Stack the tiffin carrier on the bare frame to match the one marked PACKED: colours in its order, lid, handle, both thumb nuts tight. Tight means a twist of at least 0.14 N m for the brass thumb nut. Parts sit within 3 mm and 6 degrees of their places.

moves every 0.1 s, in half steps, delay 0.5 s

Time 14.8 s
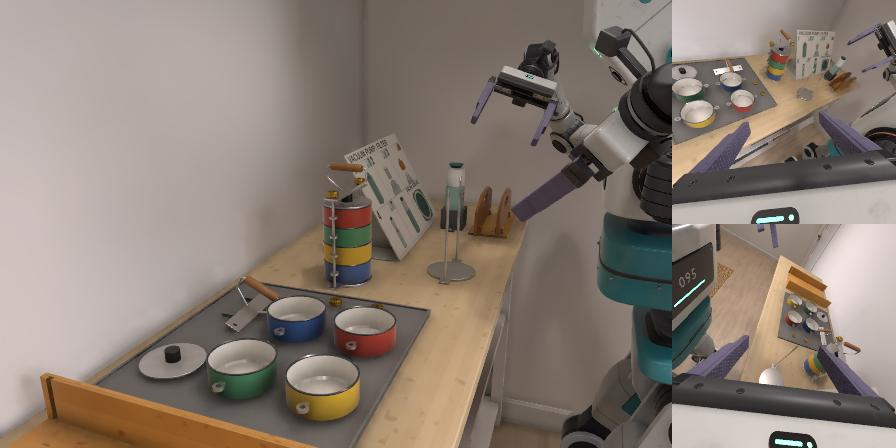C517 R590536559452557434413468536128e661551639 L569537436475561575573461556128e644543378

hold
L498500500
L490504499498500500500
L476508499494500500500
L460514500488500499500e458492492
L444520501484500501500
L430526502482502501500
L420532505482502501500e422486496
L407540513480502503500e414492499
L401546518478502505500e405492507
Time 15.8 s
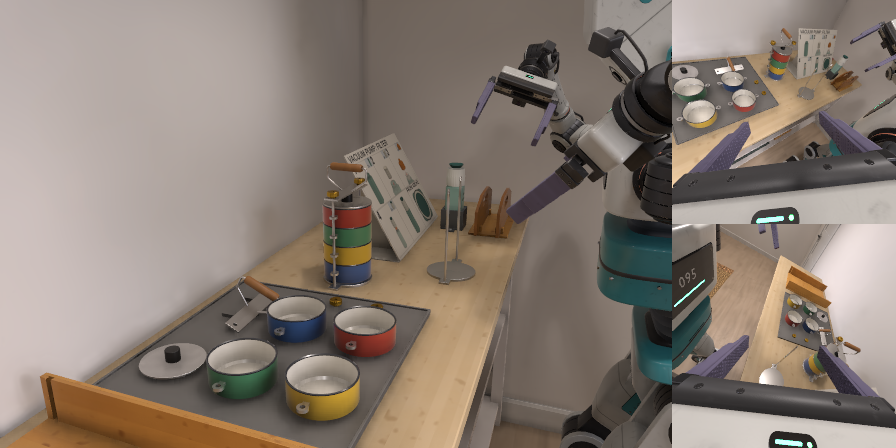C517 R590536559451557434413468537128e661551639 L567538436476563574573462557128e642542378

L396550526476502505500e399496514
L396554534478502505500e397502522
L398560540480504507500e400512528
L403564546482504507500e404518535
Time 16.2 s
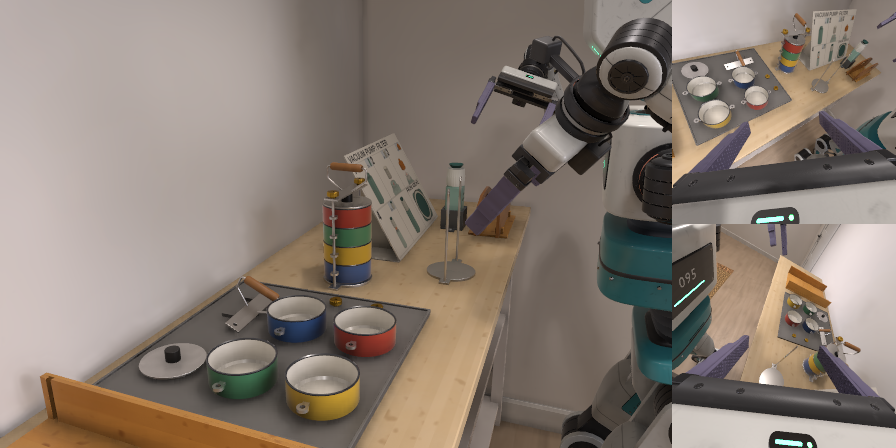C517 R590536559451557434413468537128e661551639 L552544436476572566574469560128e627539376

L413564551484504507500
L423564554484504505500
L435562552486504505500
L447558549490504505500e446528541
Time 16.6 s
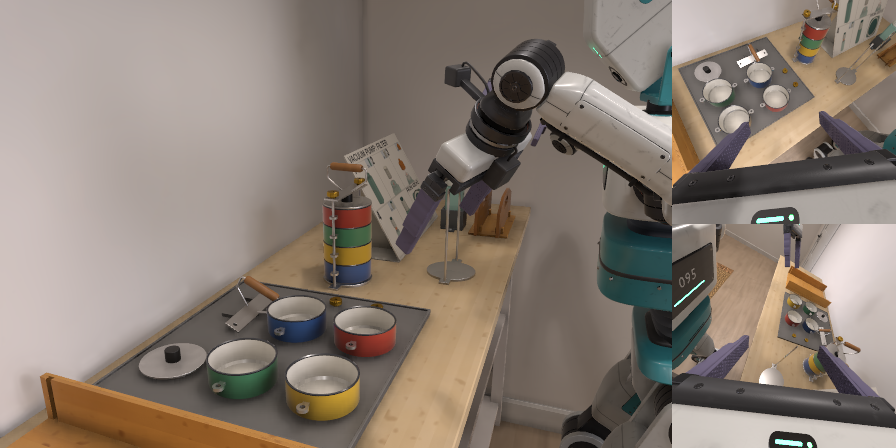C517 R590536559451557434413468537128e661551639 L530555442476581553576482562128e604538379

L458548542492502506500e458532536
L468538534494502504500
L481526525
L491514514498500502500
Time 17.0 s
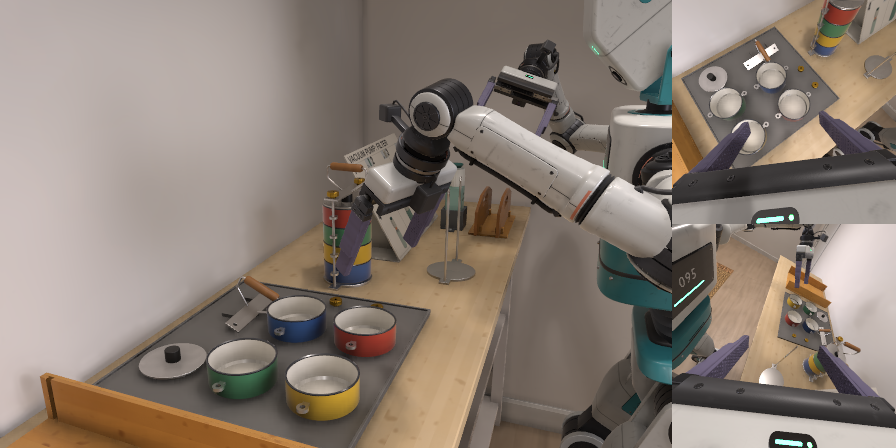C517 R590536559451557434413468537128e661551639 L510569453475587543579493561128e584543388

hold
hold
R502500500 L498500502
R512500507502506496500 L491500518500504500500
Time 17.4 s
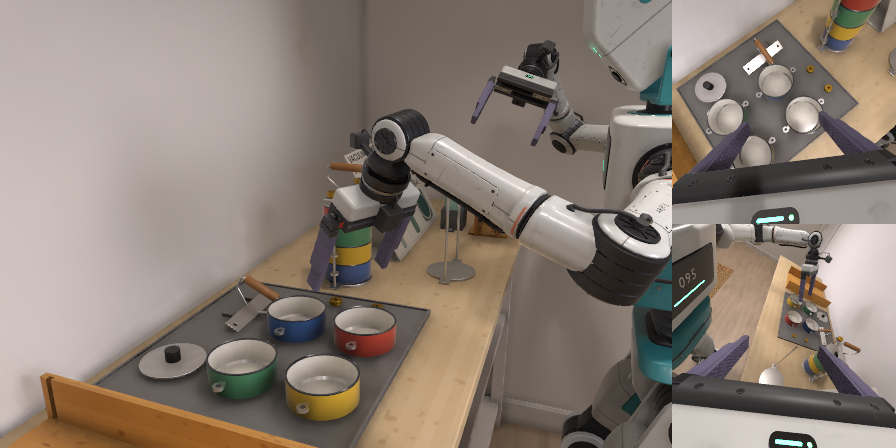C517 R590536559451557434413468537128e661551639 L500580462474589538581499559128e574549396

R525502513504512492500 L484500539500508500500
R541504518507518488500 L474506561500512500500
R553504525509524486500 L468512576500514502483
R558504529509526484500 L469520580500512502500
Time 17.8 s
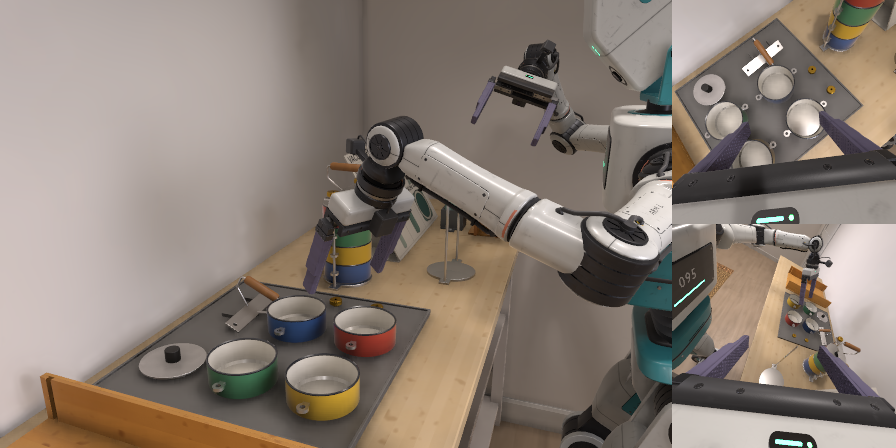C517 R590536559451557434413468537128e662551639 L499582464474589537581500559128e572550397

R563504528509526482500 L476526575500510502460
R563504528509526482500 L485524559500508502460
R562504530509526482500 L489518545500506500460
R562504530509528482500 L492516536500504500468
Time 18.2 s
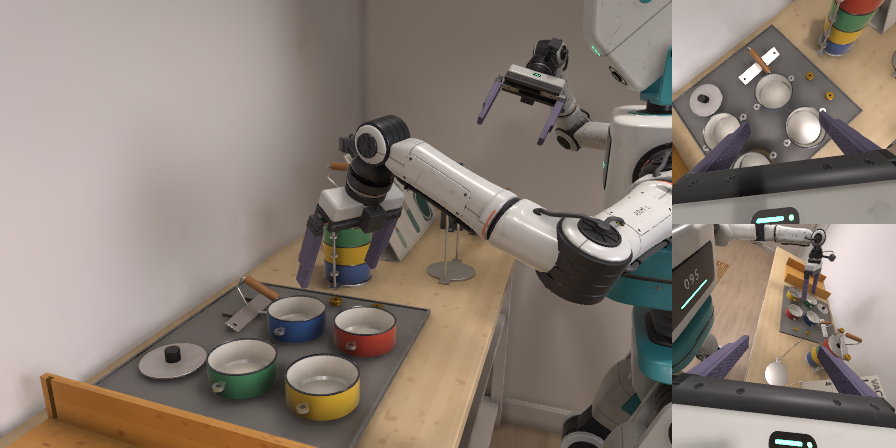C517 R597536562449563442415472545128e669547640 L495583474476589539585500553128e564552408

R562504530511528481500 L492522532502504500460
R565504528511526481500 L495540526502504502460
R565504528509526482500 L495554522500502502460
R564504530509526482500 L497550512500500500462
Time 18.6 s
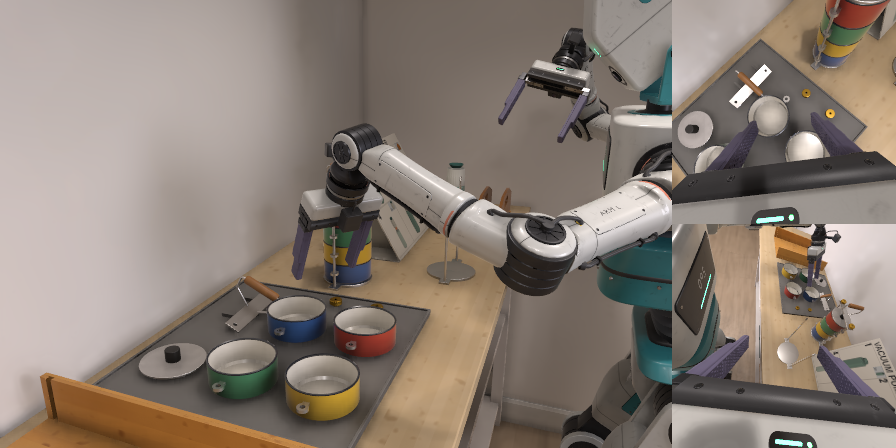C517 R609537568446572456422478558128e677542641 L490587488479589540588500547088e558554416

R564504530509526480500 L500538504500500500500
R561502526509524482500 L500522500
R555502523509522484500e529474492
R543502519507518486500e549472487
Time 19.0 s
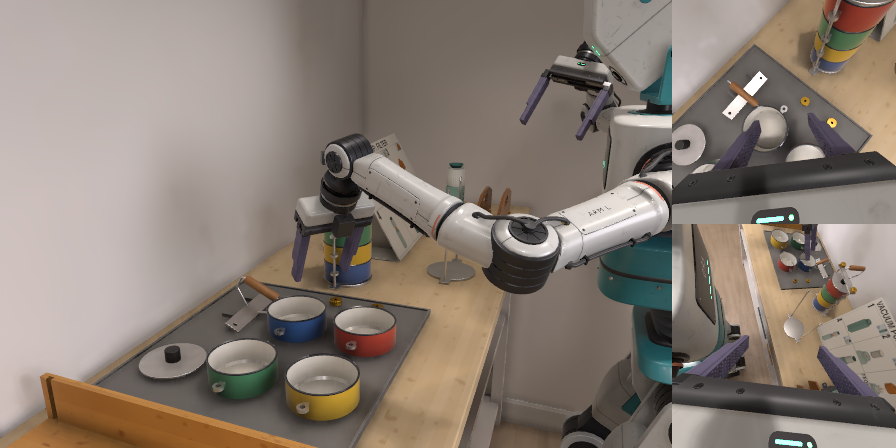C517 R623538574449581473433483573128e682536640 L488593495480589541590500544078e556557421

R531500514505512490500e547480487
R516500507502506496500e527490492
Re508496496
hold
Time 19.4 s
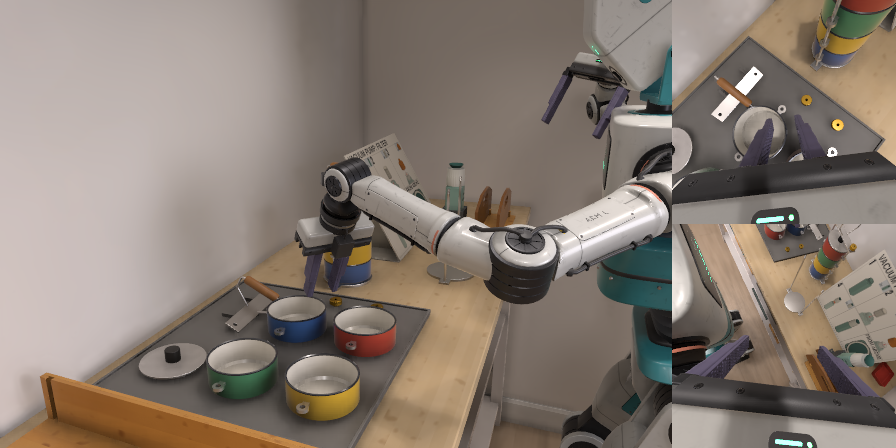C517 R639539581457589490449485585128e687530639 L488602497480589541590500543040e557560421

hold
L500514496
L500530496500498498500
L500538496
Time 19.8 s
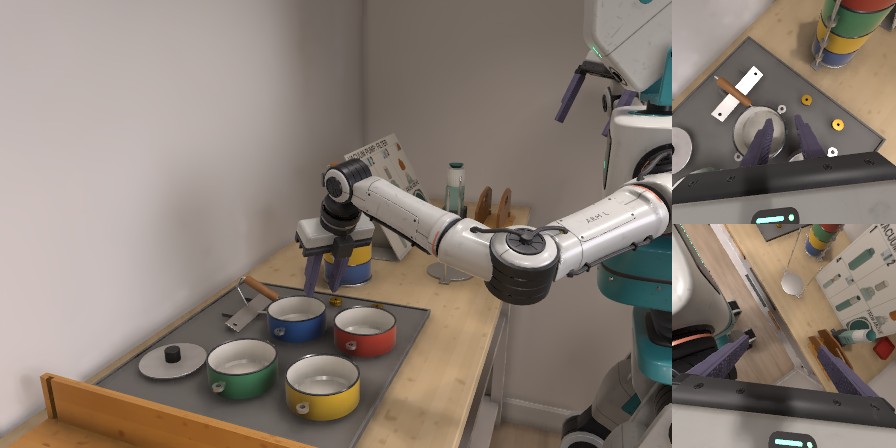C517 R644539584461592496455485588128e694527637 L488602497480589541590500543040e557560421

L500540500
L500534500
L500528500
L500516500
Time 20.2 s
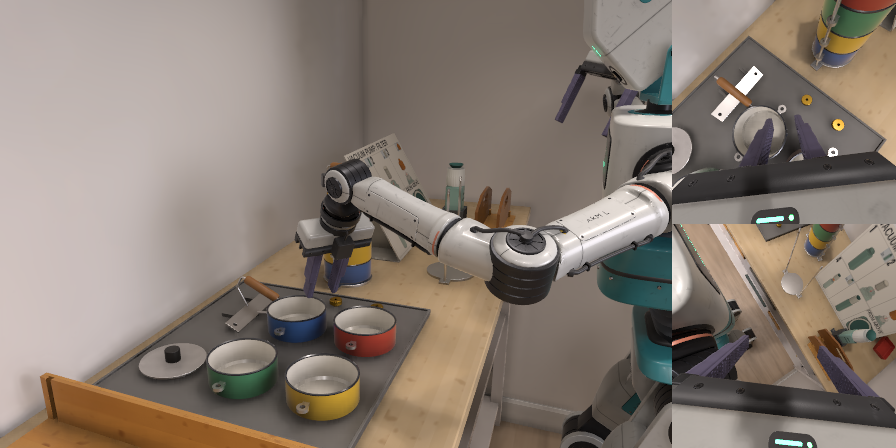C517 R644539584461592496455485588128e694527637 L488603496480589541590501543040e557560421

L500506500
hold
L500500500500500500460
hold
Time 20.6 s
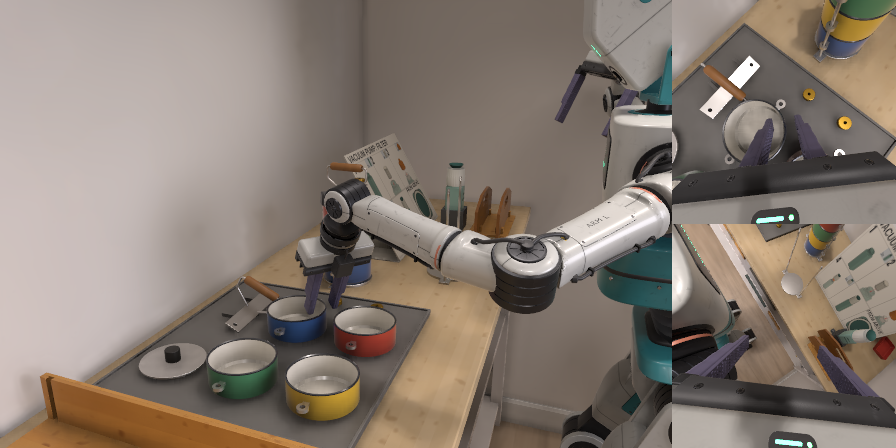C517 R644539584461592496455485588128e694528637 L488612496480589541590500544040e558564421

hold
hold
hold
hold
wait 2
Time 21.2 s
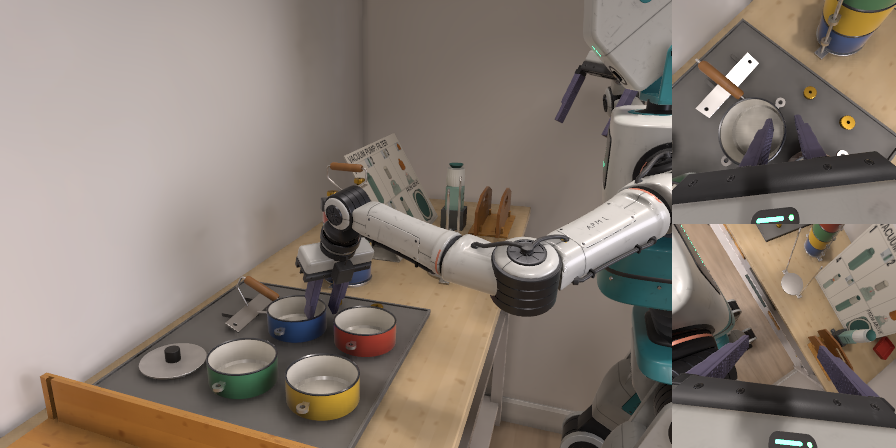C517 R644539584461592496455485588128e694528637 L488613496480589541590500544040e558564421

hold
hold
L500476500
L500450500
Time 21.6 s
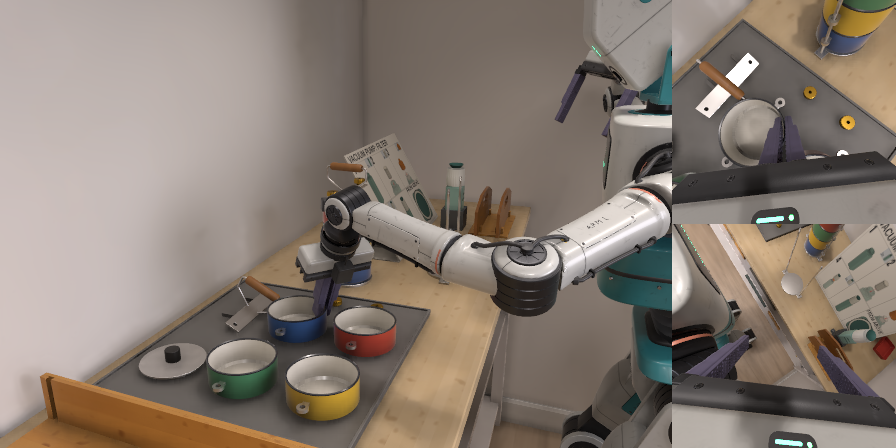C517 R644539584461592496455485588128e694528637 L488613496480589541590500544006e558564421

L506420504
L517404513
L535406526
L552418541
L563430550
L571438554
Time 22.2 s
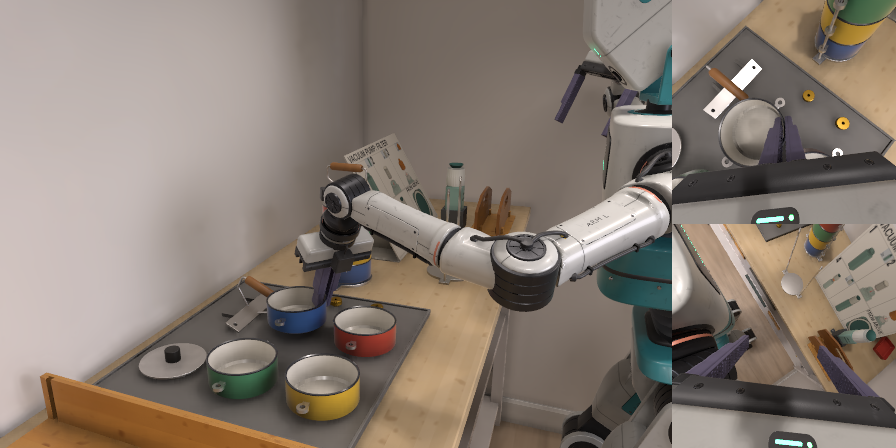C517 R644539584461592496455485588128e694528637 L489603496480589541590499544006e557561421

L575442554502502500500
L577444555
L579448555
L581452555
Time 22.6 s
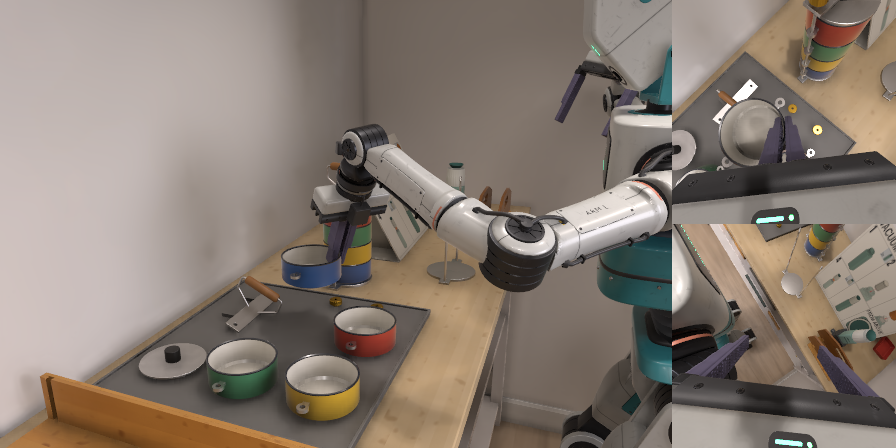C517 R644539584461592496455485588128e694527637 L497586503480589541590500545006e556556422

L583458555
L585462553
L587464553
L589466551
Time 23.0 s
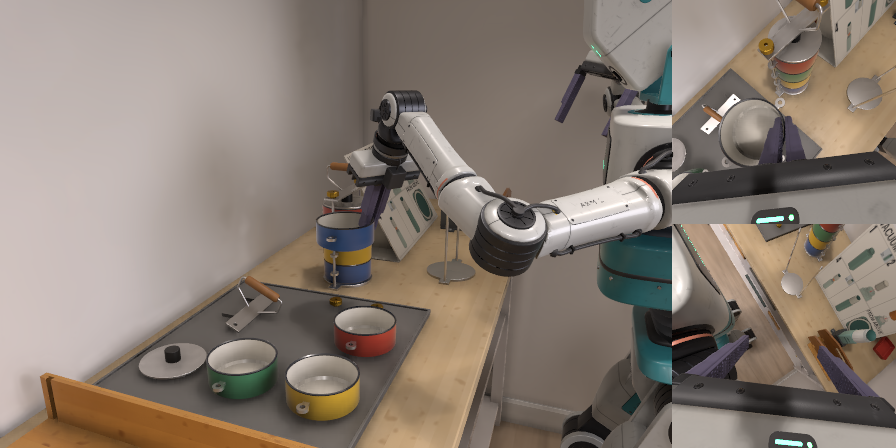C517 R644539584461592496455485588128e694527637 L514574515480589541590500544006e553552426

L591470551e493460552
Re500500500 L591472551502502502500e497450548
L591474549e499452554
L595478550e503444554
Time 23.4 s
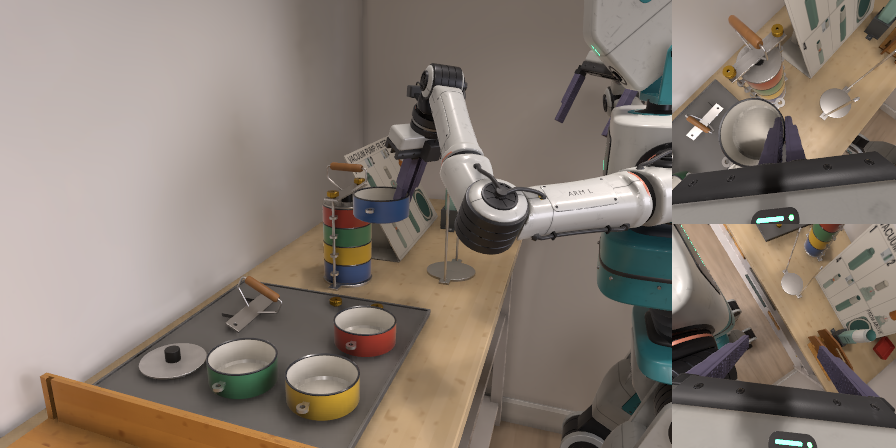C517 R644539584461592496455485588128e694527637 L535564529480589541590500544006e550546438

L595486548e509446561
L595488548e510458567
L598494546
L598496544
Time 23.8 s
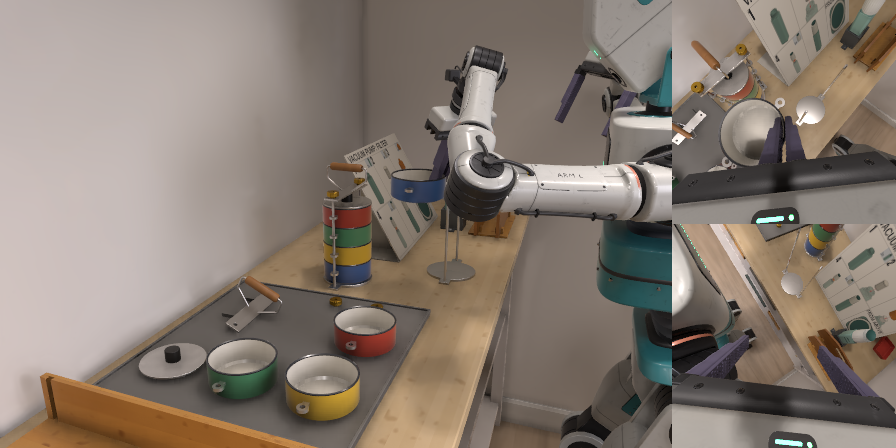C517 R644539584461592496455485588128e694527637 L555558540479588542590500544006e548536450

L596500542
L588504537
L569504528
R500500500 L545502519
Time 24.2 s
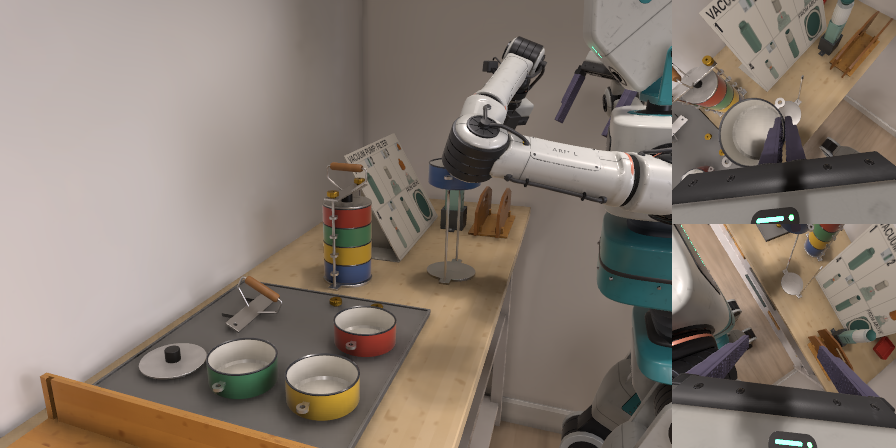C517 R644539584461592496455485588128e694528637 L574556549480588542590500543006e550528461

L522500509
hold
hold
hold
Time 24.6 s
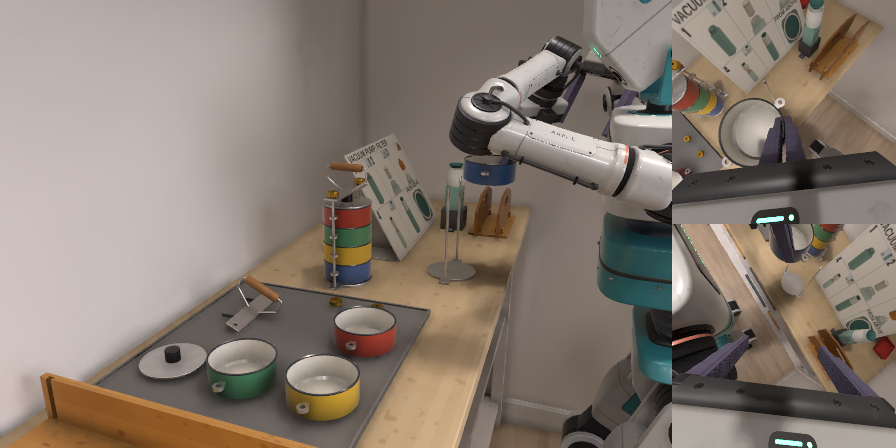C517 R644539584461592496455485588128e694527637 L594556558479588542590500543006e556521479

L481502509
L461504518
L446506525
L440504529
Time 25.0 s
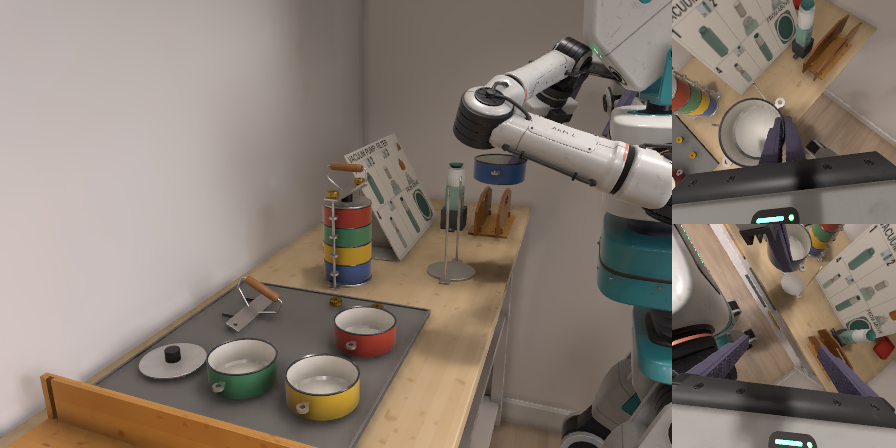C517 R644539584461592496455485588128e694528637 L598556560480588542590500543006e558520484

L438506528
L440508527500502502500
L451516521
L467526514
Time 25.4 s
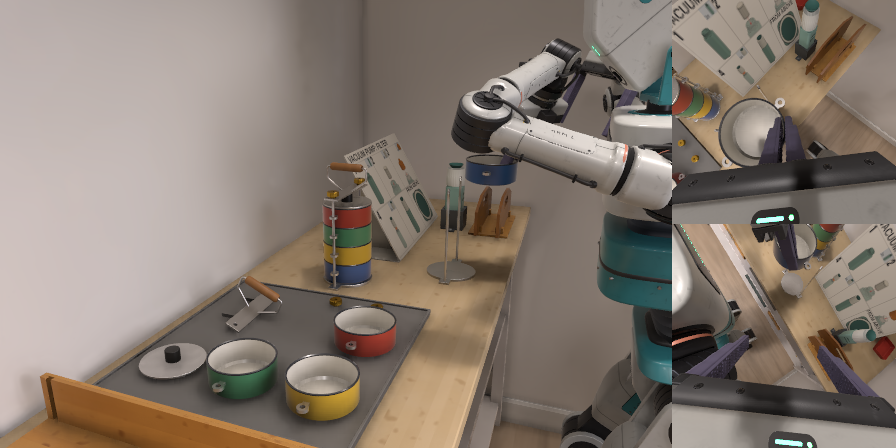C517 R644539584461592496455485588128e694528637 L593557562480589542590500543006e557521483

L485528509
L496526502
L500524500
L502522498
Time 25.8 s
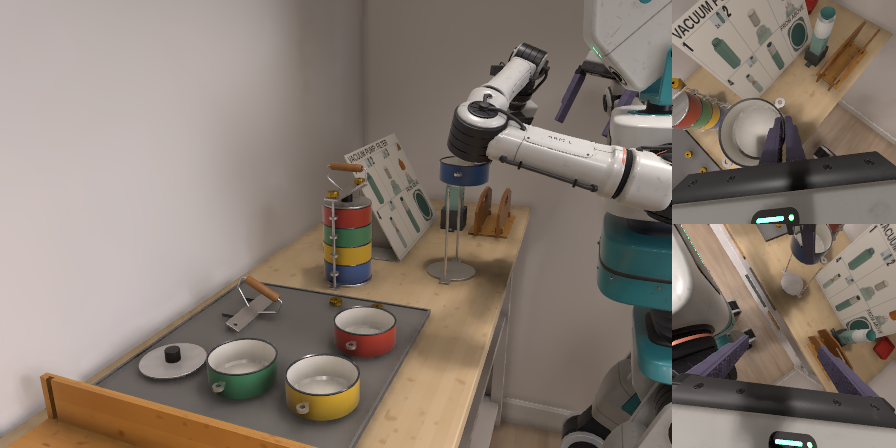C517 R644539584461592496455485588128e694528637 L578560569481589542591500542006e555526480

L500524498
L500528500
L500544500
L500558500
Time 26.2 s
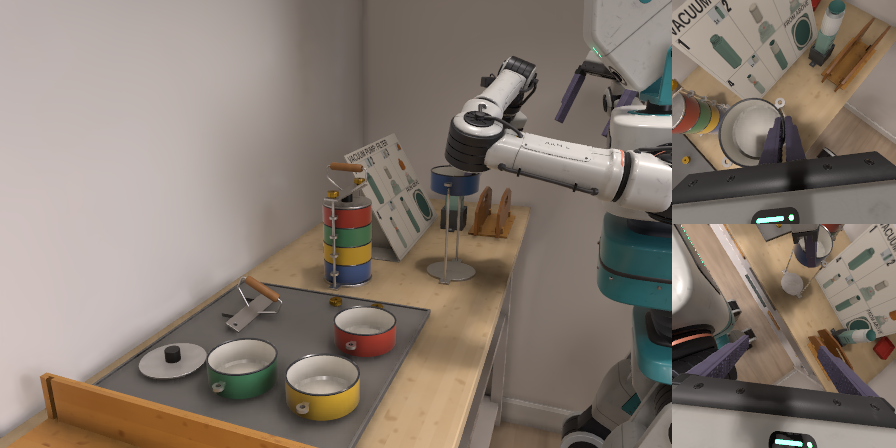C517 R644539584461592496455485588128e694528637 L576565570480588542591500542006e554529480

L500566500
L502568500
L502568500
L500566498
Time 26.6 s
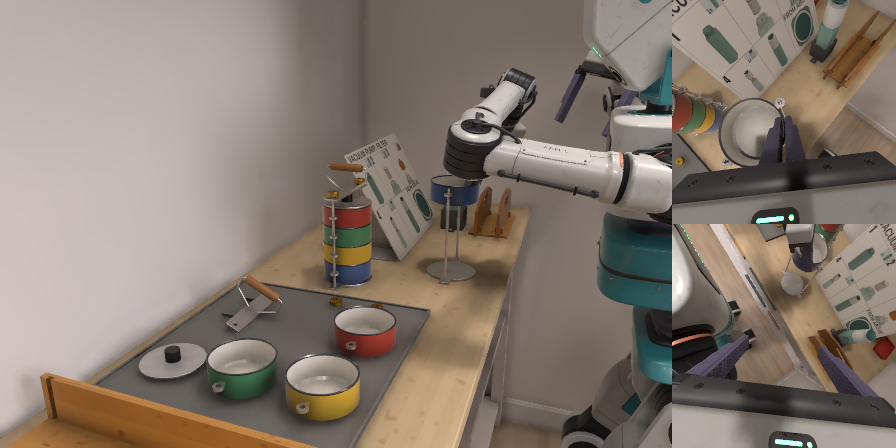C517 R644539584461592496455485588128e694528637 L576573570480588542591500542006e553533479

L500568498
L500568498
L500566500
L500562500
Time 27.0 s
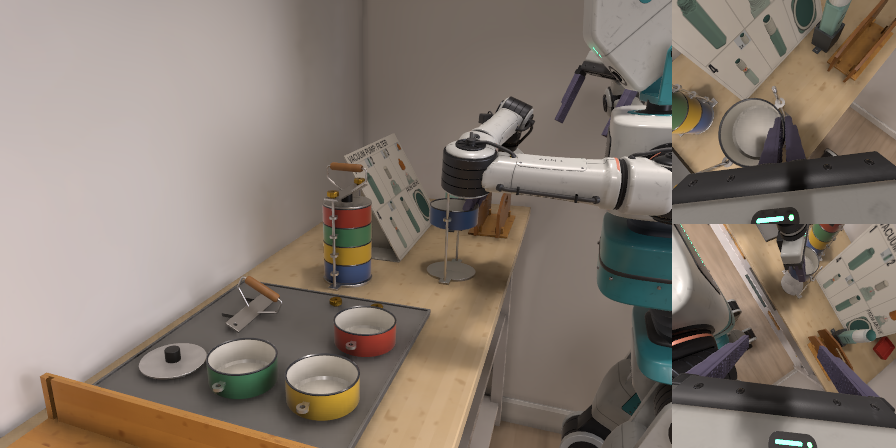C517 R644539584461592496455485588128e694528637 L577589570480588542591500542006e552542478

L500550500
L502536500
L502526498
L500518500
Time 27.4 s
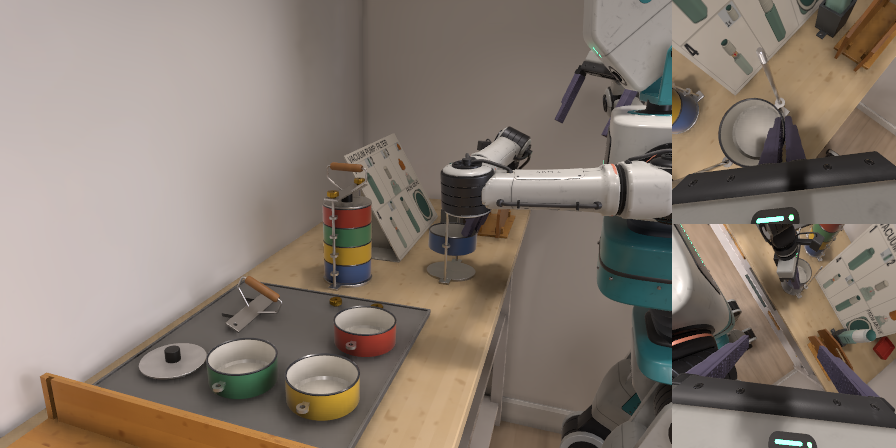C517 R644539584461592496455485588128e694528637 L576604570480588542591500542006e552550477

L500510500
hold
hold
L500504500500500498522
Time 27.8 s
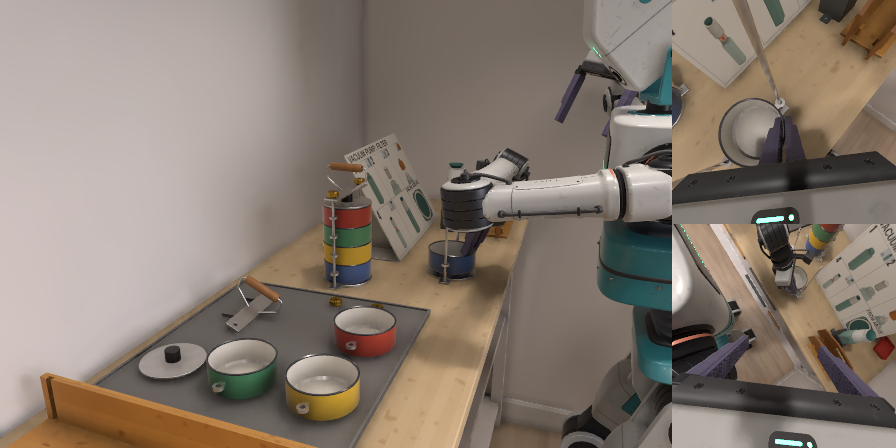C517 R644539584461592496455485588128e694528637 L577613570480588542591500542006e552555477

hold
hold
hold
hold
hold
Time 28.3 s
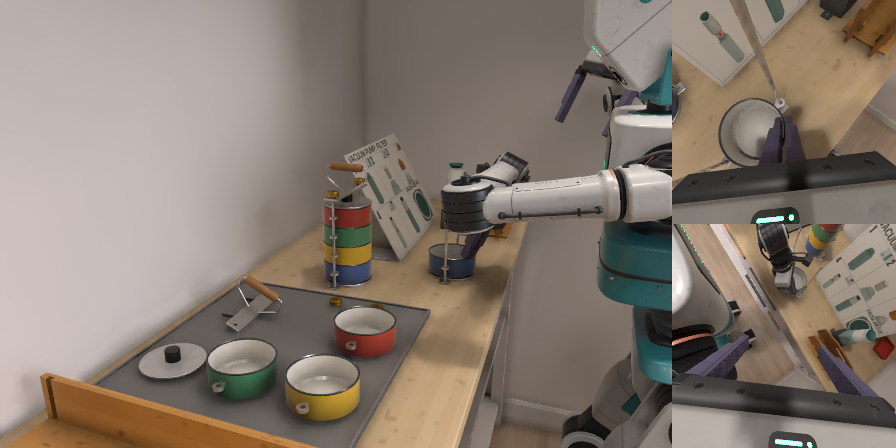C517 R644539584461592496455485588128e694528637 L577614570480589542591501543006e553555477

hold
hold
L500478500
L500454500
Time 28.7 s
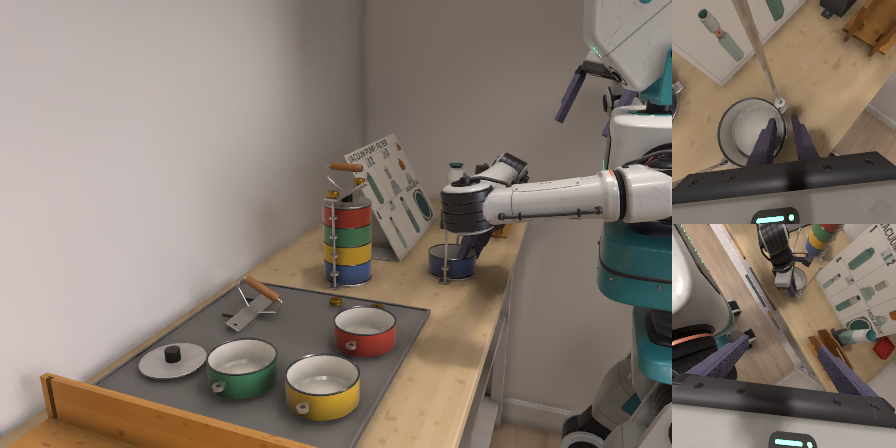C517 R644539584461592496455485588128e694528637 L577614570481589542591500543028e553556477

L500428500
L500410500
L502400500
L500398500
L500398500
